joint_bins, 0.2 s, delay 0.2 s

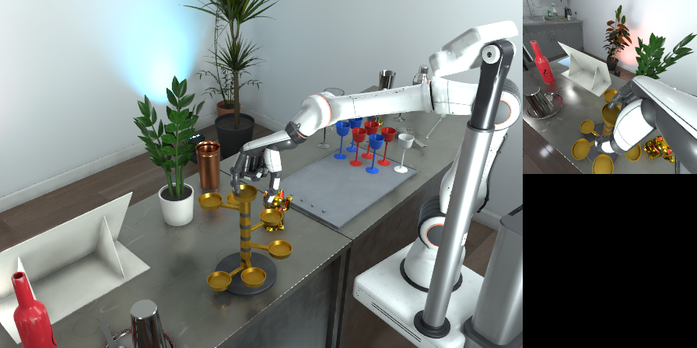R joints -33 -15 122 12 39 -5, 429 354 314, -16 38 -91, 93 37 -1, 51, tips 21 14 177, 22 110 177, 9 62 105, -14 57 94, -30 55 84. Torso joints 585. Base. Camera -532 1072 1115, 67 -52 -53, -61 -79 0

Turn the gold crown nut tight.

138 117 138 135 144 97 107 128 128 128 128 131 128 128 128 128 128 128 128 128 128 128 128 128 128 128
